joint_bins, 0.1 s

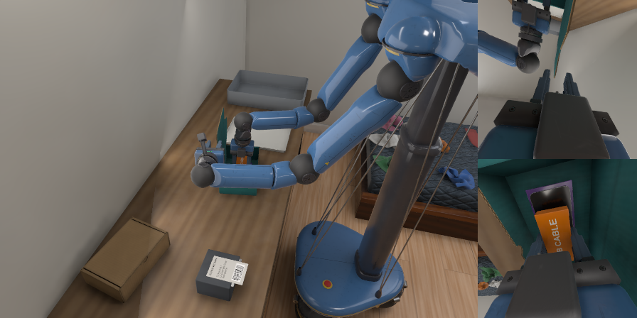R joints -26 25 72 -1 -95 -69, 541 4 63, 3 0 -100, 100 9 3, 49. L joints 17 32 66 79 -103 97, 616 156 270, 8 -98 -21, 100 9 -3, 29. Torso joints 717. Base. Camera 354 1120 1004, 14 -77 -63, -98 -18 1

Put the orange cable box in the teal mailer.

128 128 123 128 132 128 128 128 128 129 128 128 128 80 128 128 128 128
